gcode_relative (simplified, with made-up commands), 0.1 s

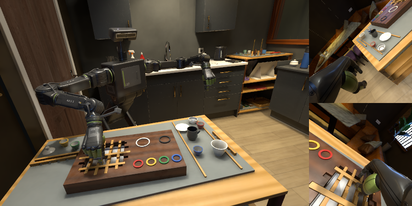R 487 -482 95, 6 -3 -100, 79 -61 6, 8, tips 14 31 124, 15 62 125, 7 45 64, -10 42 58, -22 41 52. L 518 340 179, 5 0 -100, -72 69 -3, 14, tips 15 -27 125, 16 -67 126, 6 -44 74, -10 -41 66, -22 -39 59. Base. Camera 1007 -655 536, -67 64 -39, 71 70 -7

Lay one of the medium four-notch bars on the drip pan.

T1 G91 G1 X-3.0 Y17.5 Z11.3 A-0.2 B0.5 C3.2 S6.7
T1 M100 (middle) 0.0 -3.0 3.2
T2 G91 G1 X-0.4 Y0.0 Z0.2
